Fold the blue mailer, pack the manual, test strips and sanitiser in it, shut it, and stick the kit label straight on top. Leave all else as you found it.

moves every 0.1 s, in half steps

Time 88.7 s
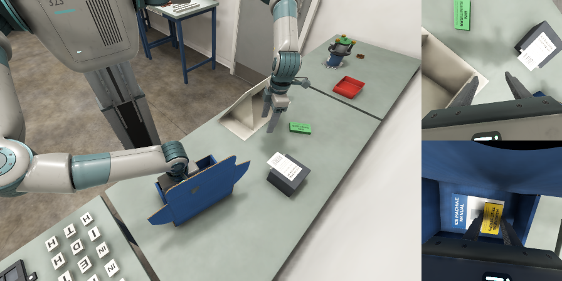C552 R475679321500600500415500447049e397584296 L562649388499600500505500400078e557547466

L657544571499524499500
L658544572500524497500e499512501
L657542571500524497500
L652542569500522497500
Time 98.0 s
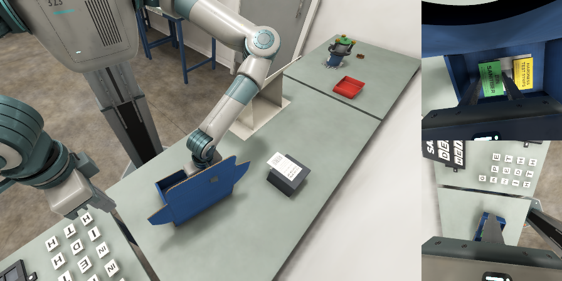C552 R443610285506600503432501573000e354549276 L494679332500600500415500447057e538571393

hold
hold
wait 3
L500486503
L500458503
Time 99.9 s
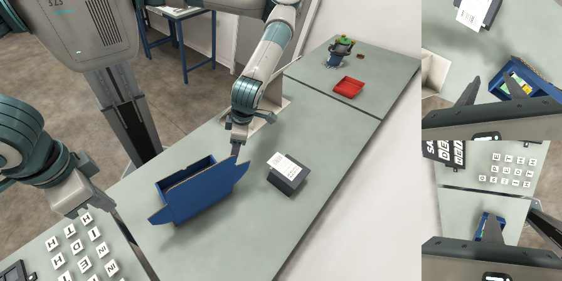C552 R443610285506600503432502573000e354549276 L524647349495600498489498401068e555552424

L600474485501420504500
L597480461501422504500
L585484433500432503500
L565488405
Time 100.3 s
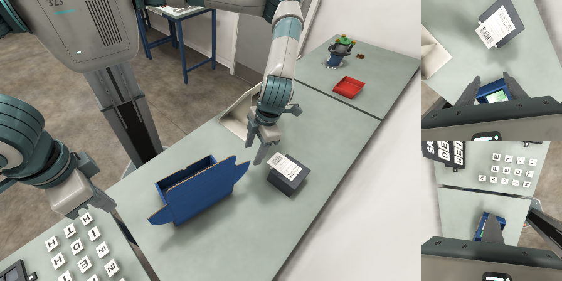C552 R443610285506600503432501573000e354549276 L537644344494600497527499404068e556550426

L540492393500478500500
L517494397
L502496422
L496498455
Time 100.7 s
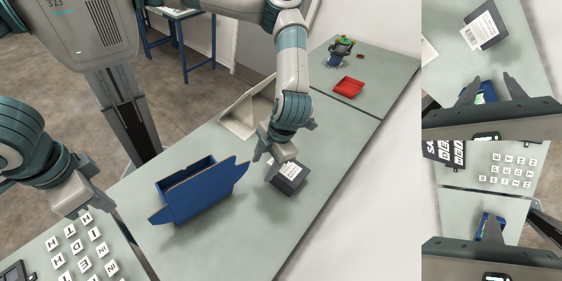C552 R443610285506600503432501573000e354549276 L543643327493600497536500407068e551552413

hold
hold
hold
hold
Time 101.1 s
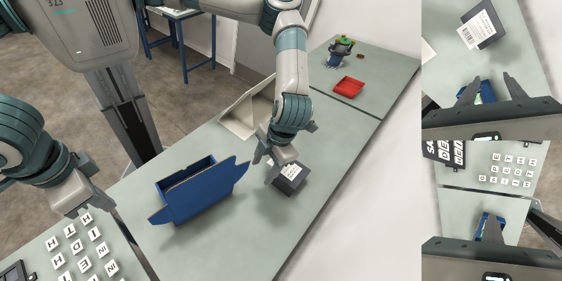C552 R443610285506600503432502573000e354549276 L543643326494600497536499407068e551552410

hold
hold
hold
L497498500
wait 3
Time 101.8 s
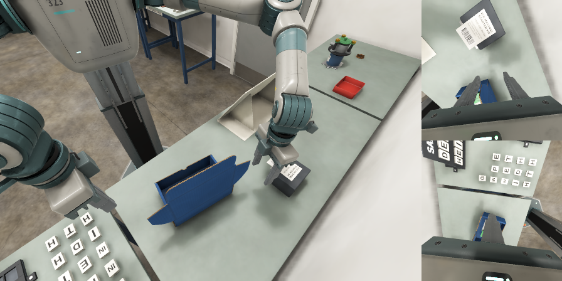C552 R443610285506600503432501573000e354549276 L542643325494600497536499407068e550552410

R525492510
R556482520
R595470533
R621462541
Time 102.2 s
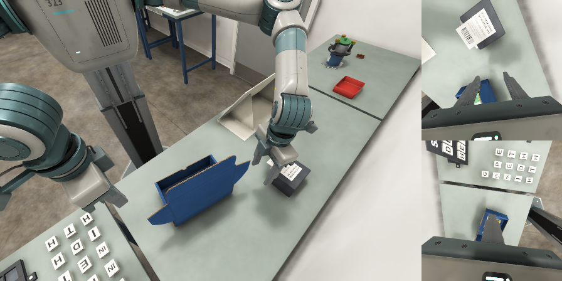C552 R452608288506600504432501573000e361548277 L542643325494600497536499407068e550552410

R641462550
R649466556
R646480562
R633496563
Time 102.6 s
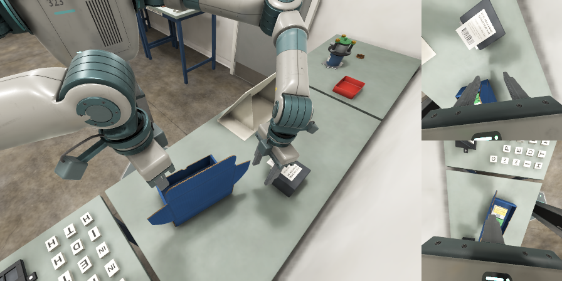C552 R476603297505600504432501573000e385545282 L543643325494600497536499407068e550552410

R598520551
R562538535
R526540522496500504500
R502530520492500510500
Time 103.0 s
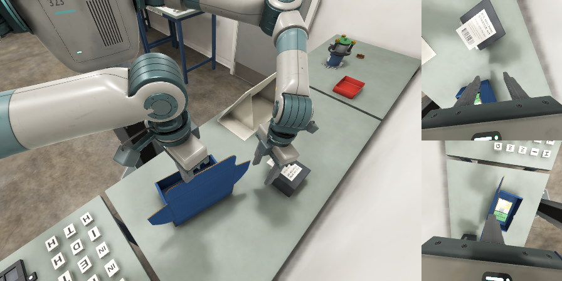C552 R487608303504600503432501573000e399547287 L543643325494600497536499407068e550552410

R488516522492500510500
R480510532
R476516539
R473524541
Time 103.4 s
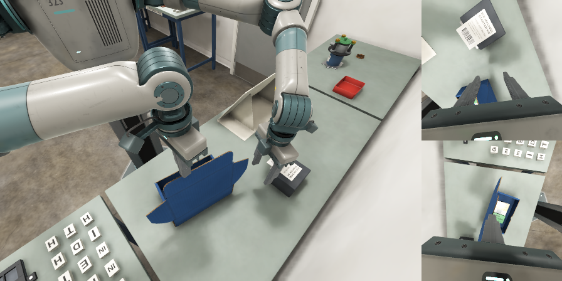C552 R484609307500600499432501574000e401546288 L542643326494600497536499407068e550552410

R471536543e490518495
R473548541
R476564539
R479578533
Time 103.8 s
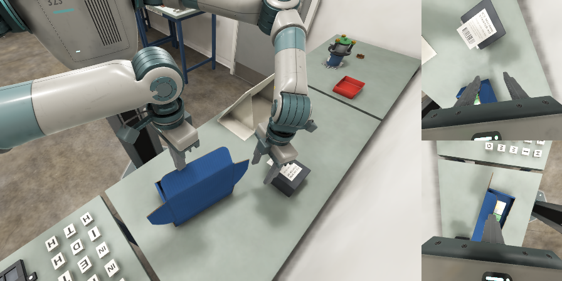C552 R480612313501600499432501573000e399547288 L542643326494600496536499407068e550552410

R485582522
R488570516
R488562511 L496494504
R491556505
